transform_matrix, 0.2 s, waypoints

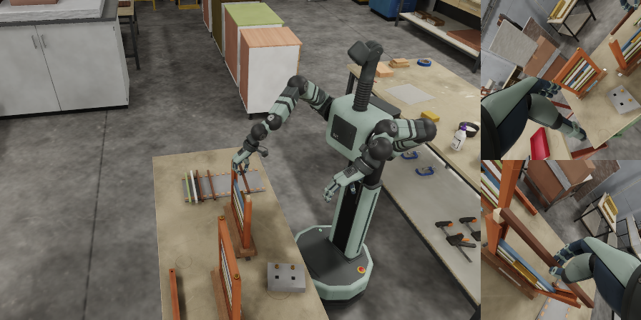R 624 -85 378, -13 5 -99, 94 -32 -14, 7, tips 13 30 104, 20 50 105, 6 50 105, -8 36 47. L 540 383 576, 0 0 -100, -95 33 1, 81, tips 13 10 103, 18 -89 104, 3 -89 105, -11 -90 102. Base. Camera 1321 995 1422, -43 -67 -61, -85 53 2
right matrix: 0.325 0.936 -0.134 0.624 0.946 -0.322 0.047 -0.085 0.001 -0.142 -0.990 0.378; gripper: 0.007; thumb: 0.013 0.030 0.104; index: 0.020 0.050 0.105; middle: 0.006 0.050 0.105; ring: -0.008 0.036 0.047
left matrix: -0.327 -0.945 -0.005 0.540 -0.945 0.327 0.002 0.383 0.000 0.005 -1.000 0.576; gripper: 0.081; thumb: 0.013 0.010 0.103; index: 0.018 -0.089 0.104; middle: 0.003 -0.089 0.105; ring: -0.011 -0.090 0.102
base: 0.000 0.000 0.000

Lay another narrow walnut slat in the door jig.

right matrix: 0.326 0.936 -0.131 0.624 0.946 -0.322 0.048 -0.085 0.003 -0.139 -0.990 0.360; gripper: 0.000; thumb: 0.014 0.041 0.100; index: 0.019 0.045 0.103; middle: 0.005 0.044 0.103; ring: -0.008 0.035 0.047
left matrix: -0.327 -0.945 -0.005 0.540 -0.945 0.327 0.003 0.382 -0.001 0.006 -1.000 0.576
